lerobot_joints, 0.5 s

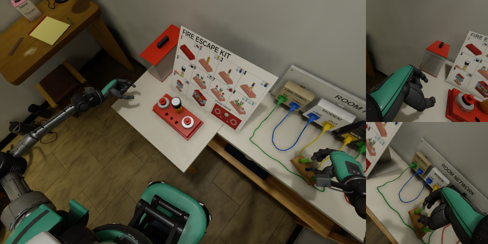R joints 105 72 -82 81 89 -64 8, 606 -438 145, 0 8 -100, 100 4 1, 23, tips 15 28 124, 23 66 125, 6 66 125, -10 40 66, -21 39 60. L joints 101 84 -99 100 98 -21 53, 608 344 98, 35 -71 -62, -90 -43 -1, 28, tips 15 -17 124, 15 -76 125, 6 -43 74, -10 -40 66, -21 -39 59. Torso joints 194. Base. Camera 401 -132 754, 24 26 -94, 44 -89 -13
{"right_j1.pos": 104.6, "right_j2.pos": 72.4, "right_j3.pos": -81.7, "right_j4.pos": 80.9, "right_j5.pos": 89.0, "right_j6.pos": -64.3, "right_j7.pos": 7.9, "right_grip.pos": 24, "right_thumb_x.pos": 14.9, "right_thumb_y.pos": 27.6, "right_thumb_z.pos": 124.2, "right_index_x.pos": 23.5, "right_index_y.pos": 65.7, "right_index_z.pos": 125.0, "right_middle_x.pos": 6.2, "right_middle_y.pos": 66.4, "right_middle_z.pos": 125.4, "right_ring_x.pos": -9.9, "right_ring_y.pos": 39.9, "right_ring_z.pos": 66.1, "right_little_x.pos": -21.4, "right_little_y.pos": 39.2, "right_little_z.pos": 59.9, "left_j1.pos": 101.0, "left_j2.pos": 84.1, "left_j3.pos": -98.7, "left_j4.pos": 100.4, "left_j5.pos": 98.1, "left_j6.pos": -21.0, "left_j7.pos": 53.2, "left_grip.pos": 29, "left_thumb_x.pos": 15.0, "left_thumb_y.pos": -17.2, "left_thumb_z.pos": 124.2, "left_index_x.pos": 15.0, "left_index_y.pos": -76.2, "left_index_z.pos": 125.2, "left_middle_x.pos": 6.3, "left_middle_y.pos": -43.4, "left_middle_z.pos": 74.3, "left_ring_x.pos": -9.8, "left_ring_y.pos": -40.0, "left_ring_z.pos": 66.4, "left_little_x.pos": -21.0, "left_little_y.pos": -39.1, "left_little_z.pos": 59.5, "t1.pos": 194.3, "forward.pos": 0.0, "left.pos": 0.0, "turn_left.pos": 0.0}

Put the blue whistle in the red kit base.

{"right_j1.pos": 101.2, "right_j2.pos": 72.9, "right_j3.pos": -80.9, "right_j4.pos": 74.3, "right_j5.pos": 91.6, "right_j6.pos": -61.7, "right_j7.pos": 0.9, "right_grip.pos": 24, "right_thumb_x.pos": 15.3, "right_thumb_y.pos": 27.6, "right_thumb_z.pos": 124.5, "right_index_x.pos": 23.5, "right_index_y.pos": 65.9, "right_index_z.pos": 125.1, "right_middle_x.pos": 6.2, "right_middle_y.pos": 66.8, "right_middle_z.pos": 124.8, "right_ring_x.pos": -9.9, "right_ring_y.pos": 39.9, "right_ring_z.pos": 66.2, "right_little_x.pos": -21.1, "right_little_y.pos": 39.3, "right_little_z.pos": 59.9, "left_j1.pos": 101.0, "left_j2.pos": 84.2, "left_j3.pos": -98.7, "left_j4.pos": 100.5, "left_j5.pos": 98.1, "left_j6.pos": -21.0, "left_j7.pos": 53.2, "left_grip.pos": 29, "left_thumb_x.pos": 15.1, "left_thumb_y.pos": -17.7, "left_thumb_z.pos": 124.3, "left_index_x.pos": 15.0, "left_index_y.pos": -76.9, "left_index_z.pos": 125.4, "left_middle_x.pos": 6.2, "left_middle_y.pos": -43.7, "left_middle_z.pos": 74.8, "left_ring_x.pos": -9.8, "left_ring_y.pos": -39.3, "left_ring_z.pos": 66.2, "left_little_x.pos": -20.7, "left_little_y.pos": -39.1, "left_little_z.pos": 59.5, "t1.pos": 194.2, "forward.pos": 0.0, "left.pos": -0.1, "turn_left.pos": 0.0}
